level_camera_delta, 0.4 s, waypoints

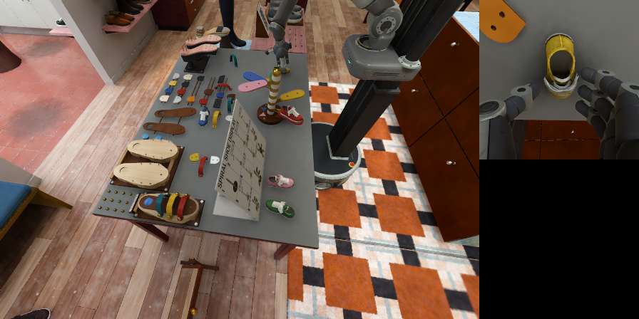R 294 810 1297, 29 95 8, 2 -9 100, 59, tips 0 -42 176, 30 40 178, 0 41 178, -30 40 178. Base. Camera 858, -1 84 55, 100 1 0

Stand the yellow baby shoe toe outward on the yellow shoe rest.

R504509506490492533500t500500500i500500500m500500500r500500500 B500500500
